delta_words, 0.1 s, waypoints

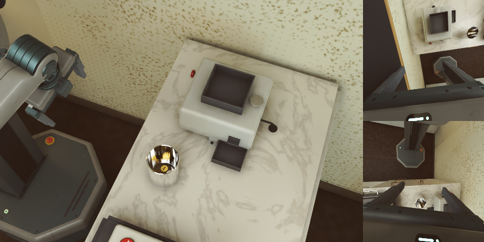R -279 843 555, -4 95 31, 49 -25 84, 128. L 18 762 998, 0 100 0, -36 0 -93, 128. Camera 1282, 0 86 50, 100 0 0

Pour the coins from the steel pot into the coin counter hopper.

R right 5 down 21 tipaway 10 cw 6 tipleft 1 L left 1 tipaway 0
